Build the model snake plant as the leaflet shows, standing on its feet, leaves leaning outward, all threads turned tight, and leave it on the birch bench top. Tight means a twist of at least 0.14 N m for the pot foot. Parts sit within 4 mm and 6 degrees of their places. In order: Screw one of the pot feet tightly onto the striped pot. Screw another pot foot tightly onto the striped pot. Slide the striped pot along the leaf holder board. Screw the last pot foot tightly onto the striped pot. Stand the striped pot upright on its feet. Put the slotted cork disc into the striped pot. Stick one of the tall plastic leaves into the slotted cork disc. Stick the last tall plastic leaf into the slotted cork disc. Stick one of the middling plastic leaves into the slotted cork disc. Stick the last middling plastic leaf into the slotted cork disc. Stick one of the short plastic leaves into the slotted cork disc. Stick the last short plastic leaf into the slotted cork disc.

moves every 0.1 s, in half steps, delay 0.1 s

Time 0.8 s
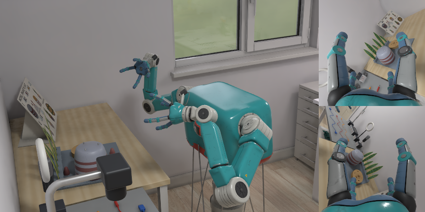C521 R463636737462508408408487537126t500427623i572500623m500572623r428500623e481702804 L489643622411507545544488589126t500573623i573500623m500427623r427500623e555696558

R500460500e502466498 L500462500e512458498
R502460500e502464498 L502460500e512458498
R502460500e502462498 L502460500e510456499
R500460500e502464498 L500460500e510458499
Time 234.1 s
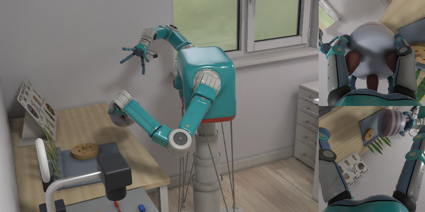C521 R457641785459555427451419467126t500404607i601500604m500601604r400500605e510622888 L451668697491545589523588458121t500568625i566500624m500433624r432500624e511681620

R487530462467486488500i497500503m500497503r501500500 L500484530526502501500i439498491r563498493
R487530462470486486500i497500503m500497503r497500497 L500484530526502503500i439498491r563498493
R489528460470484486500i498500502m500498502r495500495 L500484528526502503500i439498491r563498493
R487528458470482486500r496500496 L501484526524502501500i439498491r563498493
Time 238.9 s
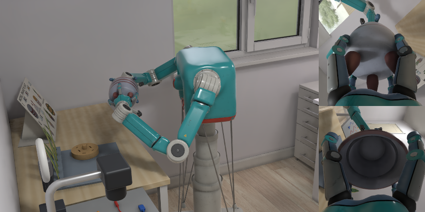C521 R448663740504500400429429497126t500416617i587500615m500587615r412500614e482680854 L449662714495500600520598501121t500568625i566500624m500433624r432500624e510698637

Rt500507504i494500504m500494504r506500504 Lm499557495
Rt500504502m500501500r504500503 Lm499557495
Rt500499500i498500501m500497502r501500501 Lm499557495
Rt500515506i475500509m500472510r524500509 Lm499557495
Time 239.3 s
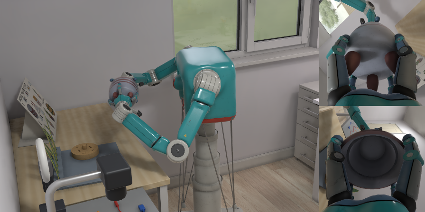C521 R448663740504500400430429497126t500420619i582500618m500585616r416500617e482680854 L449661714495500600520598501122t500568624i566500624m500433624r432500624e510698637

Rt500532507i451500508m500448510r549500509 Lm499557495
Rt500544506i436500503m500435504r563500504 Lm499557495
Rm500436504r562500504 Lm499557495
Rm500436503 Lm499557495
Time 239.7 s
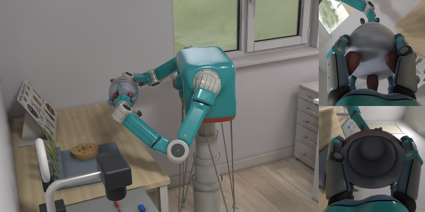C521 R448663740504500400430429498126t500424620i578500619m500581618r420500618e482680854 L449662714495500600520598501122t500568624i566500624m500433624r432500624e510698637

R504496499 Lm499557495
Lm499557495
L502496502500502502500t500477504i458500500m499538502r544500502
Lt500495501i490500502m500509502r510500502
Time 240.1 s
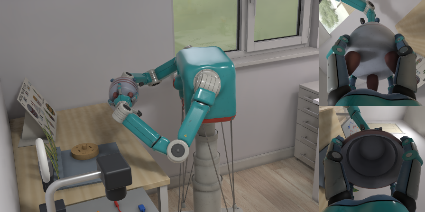C521 R448663740503500400430429498126t500423620i578500619m500581618r420500618e482680854 L449662714495500600520598501122t500568624i566500624m500433624r431500624e510698637

Lt500501500i501500500m500499500r499500500
Lt500502500i502500500m500498500r498500500
Lt500502500i503500501m500497500r497500500
Lt500502500i506500499m500494499r496500499
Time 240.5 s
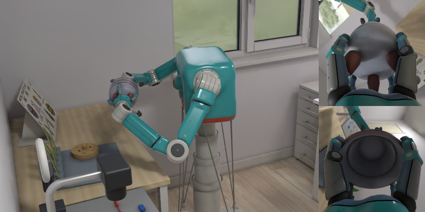C521 R448664740503500400430429497126t500423619i577500619m500580618r420500618e482680854 L449661714495500600520598501126t500574623i569500624m500431624r428500623e510698638

R504492501500500500500 Lt500507495i511500494m500489494r490500494
Rt500542506i441500503m499437504 Lt500508494i512500493r492500495
Rm499437504 Lt500507494i509500495m500492496
R502490498m499438503 Lt500504496i504500498
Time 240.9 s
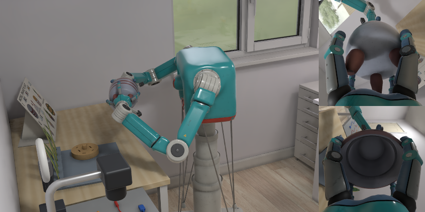C521 R448664740503502400429429496126t500423619i577500619m500580618r420500618e482678855 L449661714495500600519598501126t500582618i580500619m500422619r420500619e510698638

Rm499438503 Lm500498499
Rm498438503
Rt500543506m498438503 Lt500498502
Ri441499503m498438504r561499504 Lt500497503
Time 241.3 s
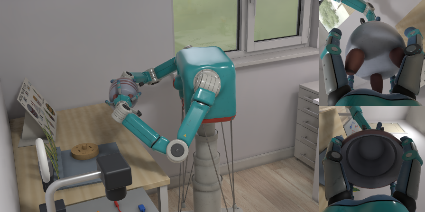C521 R448664740503503400429429496126t500423619i577500619m500580618r420500618e482678854 L449661714496500600519598501126t500585615i582500618m500419618r418500618e510698638

Ri441499503m498438504r561499504
Ri441499503m498438504r561499504 L504496501t500498502
Ri442499503m498438504r561499504
R503492504i442499503m498438504r561499504 L503496494
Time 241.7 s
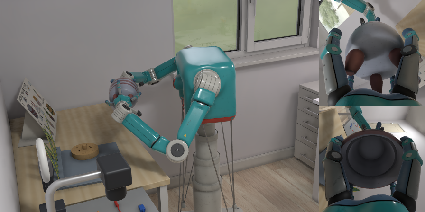C521 R448664740503503400429429496126t500423619i577500619m500580618r420500618e482678854 L449661714496500600519598501126t500582618i582500618m500419618r418500618e510698638

R504492517i442499503m498438504r561499504 L505496478
R502492529498500500500t499544506i442499503m497438504r561499504 L505498458
R498494530506500499500i442499503m497438504r561499504e505482525 L506498440
R495496522512500500500i442499503m497438504r561499504e493462523 L507498428496498498500
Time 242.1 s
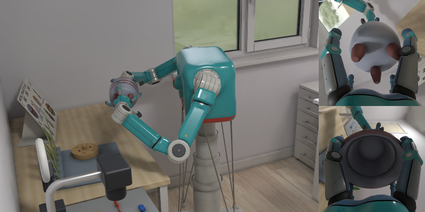C521 R448664744503504400429430495126t500423619i577500619m500580618r420500618e483675859 L450661708495500600519598501126t500581618i582500618m500419618r418500618e512697634

R495496511518498498500t499544506i442498503m497438504r561498504e484450516 L513496427485492490500
R494496503523498497500t499544506i442498503m497439504r561498504e477442509 L519496432476490485500
R494498501527500497500t499544506i442498503m497439504r561498504 L521496444472488482500
R492500503527502497500t499544506i442498503m497438504r561498504 L520496452472486482500
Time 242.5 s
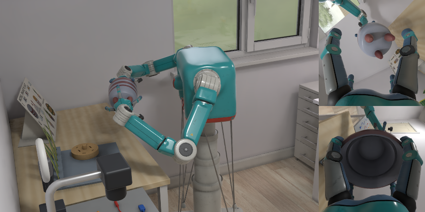C521 R446665747504523403428433481126t500423620i577500619m500580618r420500618e478661861 L452662692490513599528596490126t500581618i582500618m500419618r418500618e518689622

R490498503527502497500t499544506i443498503m497438504r561498504 L520496456472486482500
R492496503525502497500t499544506i443498503m497438504r561498504 L519496458472486482500
R492496503524502499500t499545506i443498503m496439504r561498504 L518498456472484482500
R492498503526502499500t499545506i443498503m496439504r562498504 L520498456474482483500
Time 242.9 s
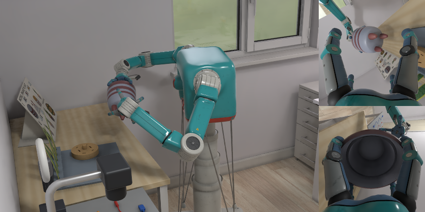C521 R443667748503545411426441468126t500423620i577500619m500580618r420500618e473648859 L455662682483536592542587474126t500581618i582500618m500419618r418500618e524678611

R492498503527502497500t499545506i443498503m496439504r562498504 L519496458474482485500
R492498501527502497500t499545506i443498503m496439504r562498504 L519496458474482485500
R492498503526502499500t499545506i443498504m496439504r562498504 L520496456474480485500
R492498503526502499500t499545506i444498504m496439504r562498504 L520498456474480485500
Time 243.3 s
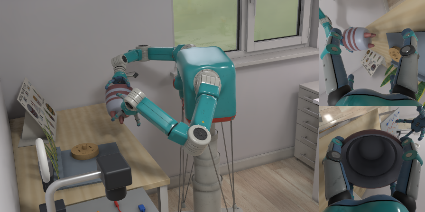C521 R440669748503564423424451456126t500423620i577500619m500580618r420500618e469638854 L459663672477556579557574465126t500581618i582500618m500419618r418500618e530667604

R492496503526504499500t499545506i444498504m496439504r562498504 L519496458474478487500
R490496503526504499500t499545506i444498504m496439504r562498504 L518496458475478487500
R490498503526502499500t499545506i444498504m496439504r562498504 L519498458475478487500
R492498503526502499500t499545505i444497503m496439504r562498503 L519498458475476489500
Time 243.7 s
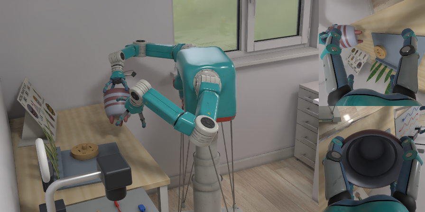C521 R437671749502580440423463448126t500423620i577500619m500580618r420500618e465630846 L462663662472573562571560462126t500581618i582500618m500419618r418500618e536655600

R492498503526504499500t499545505i444497503m496439504r562498503 L519498458475476491500
R492496503526504499500t499545506i444497504m496439504r562497504 L519498458475476491500
R492498503528504500500t499545506i444497504m496439504r561497504 L518498458475476491500
R492498503528504500500t499545506i444497504m496439504r561497504 L518498458475474491500
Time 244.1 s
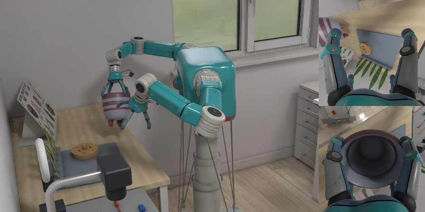C521 R435672750502591459421476443126t500423620i577500619m500580618r420500618e462624837 L466664652468585542581547466126t500581618i582500618m500419618r418500618e542645598

R492498501528504502500t499545506i445497504m496439504r561497504 L519498458475474493500
R492498501528504502500t499545505i445497504m496439504r561497503e496472453 L519498458474474495500
R492498503526504501500t499546505i445497504m496439504r561497503e498474455 L519498458474474495500
R492498503526504501500t499545505i445497504m496439504r561497503 L518498458476474497500
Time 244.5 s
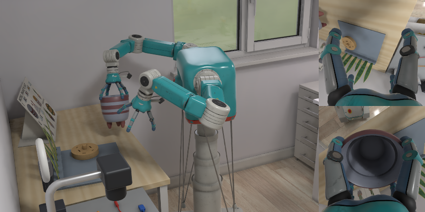C521 R432674751501598481419489442126t500424620i577500619m500581618r420500618e461619826 L469664642467593518590537475126t500581618i582500618m500419618r418500618e546639598

R492500503526502501500t499545505i445497504m496439504r561497503 L517498460476474497500
R494504499522502501500t499545505i445497504m495439504r561497503 L517500462478476497500
R496518499516502500500t499545505i445497504m495439504r561497503 L515500466480478499500
R498528502510502501500t499545505i445497504m495439504r561497503 L514498472482482502500
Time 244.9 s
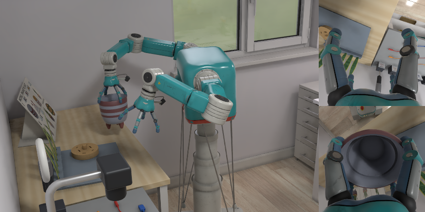C521 R430677752501600499418500443126t500424620i578500619m500581618r420500618e461618817 L472665633468595495594531487126t500581618i582500618m500419618r418500618e548636598

R500530502t499545505i445497504m495439504r561497503 L513498475484484500500
R502524500502500500500t499545505i445497504m495439504r561497503 L511498479488486500500
R504520499t499545505i445497504m495439504r561497503 L508496483490490501500
R504510499t499545505i445497504m495439504r561497503 L507498489492492499500
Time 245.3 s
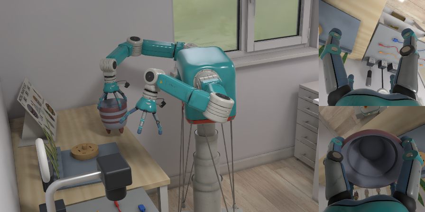C521 R430685752501600503418502443126t500424620i578500619m500581618r420500618e460622815 L474665627469593481595531494126t500581618i582500618m500419618r418500618e548635598

R504500501t499546505i445497504m495439504r561497503 L507498495
Rt499546505i446497504m495439504r561497503
Rt499546505i446497504m495438504r561497503
Rt499546504i446497504m495438504r561497503
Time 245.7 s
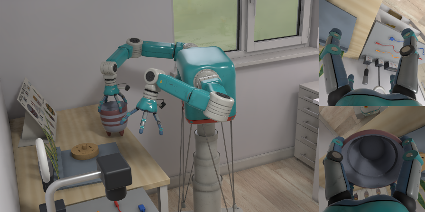C521 R430687752501600503418502443126t500424620i578500619m500581617r420500618e460623815 L475665626470593478595530496126t500581618i582500618m500419618r418500618e548634598

R502490500t499546504i446497504m495438504r561497503
R502494500t499546504i446497504m495438504r561497503
R502500500t499545505i446497504m495438504r561497503
R502502500t499545505i446497504m495438504r561498503
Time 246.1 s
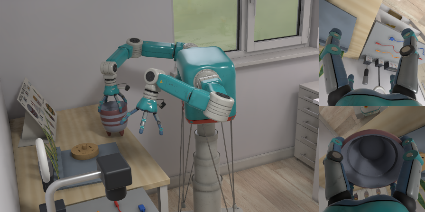C521 R430688752501600503418502443126t500424620i578500619m500581618r421500618e459624815 L475665626470593478595530496126t500581618i582500618m500419618r418500618e548634598

R502500500t499546505i446497504m495438504r561498503
R502500500t499546505i446497504m495438504r561498503
R504500501t499546504i446497504m495438504r560498503
R504502501t499546504i446497504m495438504r560498503
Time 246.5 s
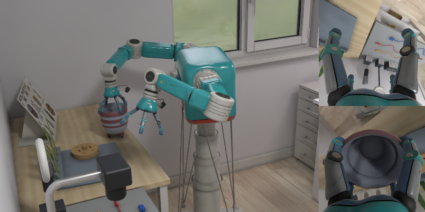C521 R430690752500600503418502443126t500424620i578500619m500581617r421500618e459625815 L475665626470593478595530496126t500581618i582500618m500419618r418500618e548634598

R502506500t499546505i446497505m495438505r560498504
R502508500t499546505i446497504m495438504r560498503
R502514500t499546505i446498504m495438504r560498503
R500498500500500500500t499546505i447497505m495438504r560498504
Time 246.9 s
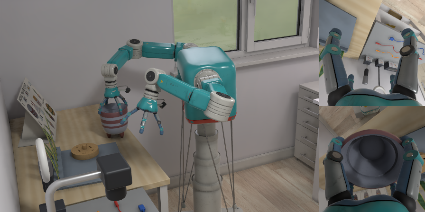C521 R430690752499600502418501443126t500424620i578500619m500581617r421500618e459625815 L475665626470593478595530496126t500581618i582500618m500419618r418500618e548634598

Rt499546505i447497505m495438504r560498504
Rt499546505i447497505m495438504r560498503
Rt499547505i447497505m495438504r560498503
Rt499547505i447497505m495438504r560498504
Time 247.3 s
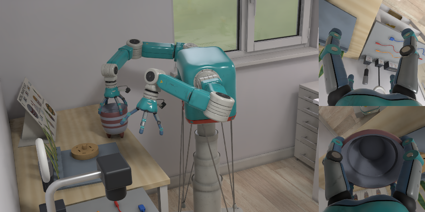C521 R430690752499600502418501443126t500423620i578500619m500581617r421500618e459625815 L475665626470593478595530496126t500581618i582500618m500419618r418500618e548634598

Rt499547505i447497505m495438504r560498504
R500500500500500498500t499531507i465498508m497459509r539498508
Rt500507503i492500504m499491505r509500504
Rt500499500i501500500m500501500r499500500
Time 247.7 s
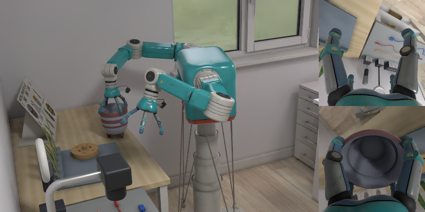C521 R430690752500600503418501443126t500423620i578500618m500581617r420500618e459625815 L475665626470593478595530496126t500581618i582500618m500419618r418500618e548634598

R502500500t500498499i502500499m500502499r498500499
R502500500t500498498i502500498m500502498r498500498
Rt500495496i504500497m500504497r496500497
Rt500486488i515500490m500513491r485500490
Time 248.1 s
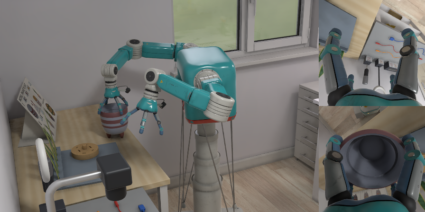C521 R430691752500600502418501443126t500419617i582500616m500584616r417500616e459625815 L475665626470593478595530496126t500581618i582500618m500419618r418500618e548634598

Rt500485488i515500490m500510493r488500492
Rt500492494i508500495m500504497r494500496
Rt500497499i503500498m500501499r499500499
Ri501500500m500502499
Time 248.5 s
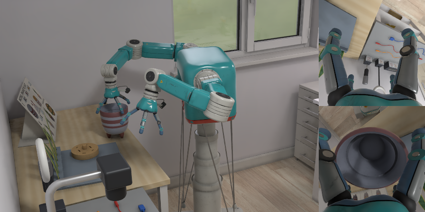C521 R430691752500600503418502443126t500405607i595500609m500593610r407500610e459625815 L475665626470593478595530496126t500581618i582500618m500419618r418500618e548634598

R502486500t500500501r498500499
R502460500t500501500
R505440509498502502500i499500500
R511432528497506508500
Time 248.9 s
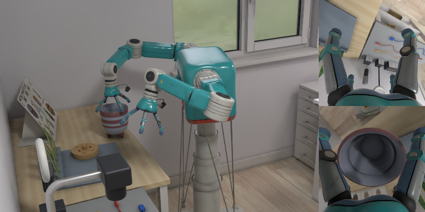C521 R430685752500600502418501443126t500405608i596500609m500595609r405500609e460622817 L475665626470593478595530496126t500581618i582500618m500419618r418500618e548634598

R521438553496510514500
R532452583493516521500e527454606
R538464598489518525500e541456624
R538468596489518523500
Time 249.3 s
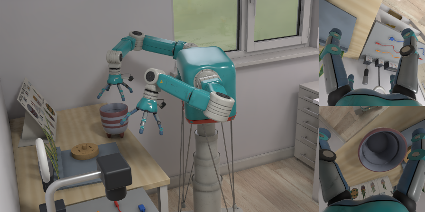C521 R435674766487599498413488452126t500406607i594500609m500595609r405500609e466612838 L475665626470593478595530496126t500581618i582500618m500419618r418500618e548634598

R535470587489516521500
R532474577490514519500
R529478570490512517500
R524480564492512515500
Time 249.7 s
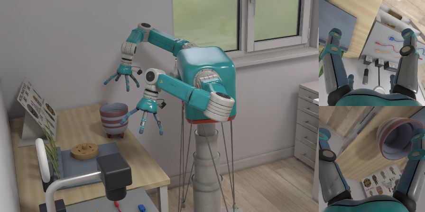C521 R442668784471595492412470464126t500406607i594500609m500595609r405500609e478608859 L475665626470593478595530496126t500581618i582500618m500419618r418500618e548634598

R518484545495508509500
R509490521498504504500
hold
R500498500
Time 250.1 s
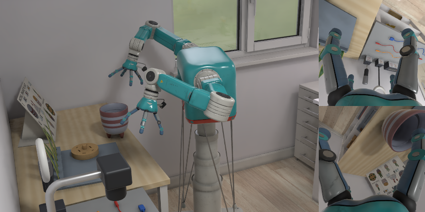C521 R445666792465593490412463470126t500406607i594500609m500595609r405500609e484608866 L475665626470593478595530496126t500581618i582500618m500419618r418500618e548634598

hold
hold
hold
R500498500
hold
R500498500
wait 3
